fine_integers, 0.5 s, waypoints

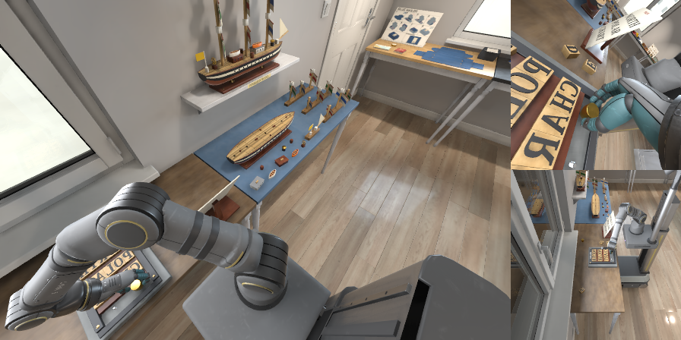R 327 252 49, 0 0 -100, -28 -96 0, 32, tips 13 17 104, 20 61 105, 5 61 105. Base. Head -48 50. Camera -8 102 695, 43 -49 -76, -75 -67 0
32697,25177,4896,-31101,4428,-24,3162,1261,1666,10447,1965,6058,10493,548,6118,10516,0,0,0,-8432,8646

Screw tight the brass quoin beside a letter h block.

32600,25270,5227,-28074,-14055,1,3256,1275,1634,10449,1963,6165,10490,545,6146,10514,-6,9,1,-8419,8643
